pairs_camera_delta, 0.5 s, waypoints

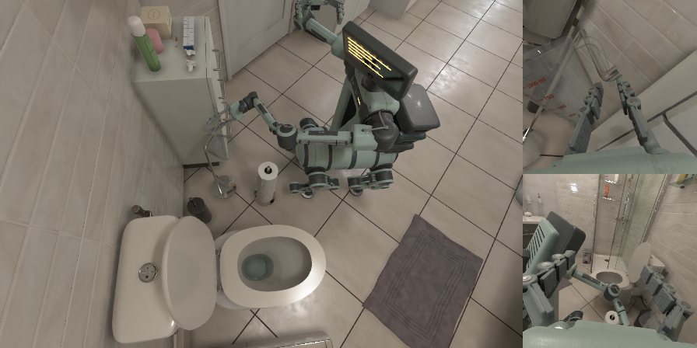R 190 -493 754, -2 94 -35, -100 -1 1, 116. L -235 -237 1135, -81 56 -17, -40 -74 -54, 28. Camera 1518, 3 -41 -91

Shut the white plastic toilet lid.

R: position x=+0 y=+0 z=+0 | L: position x=+61 y=-44 z=+0 rotation rx=-0.2 ry=+0.0 rz=-0.2
